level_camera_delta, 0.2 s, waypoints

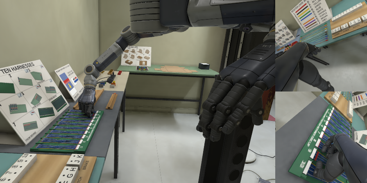R -225 407 902, 0 100 0, 0 0 -100, 14, tips 17 26 107, 18 67 108, 6 43 74, -10 40 66, -22 39 59. L 169 136 296, 0 100 0, 94 0 33, 96, tips 15 12 123, 21 -106 124, 4 -106 125, -13 -107 122, -28 -104 102. Base. Camera 411, 1 28 96, 100 -4 0

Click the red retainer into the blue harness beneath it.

R499501501500500500493t500505500i500495500m500500500r500500500l501500499 L500500500 B500500500
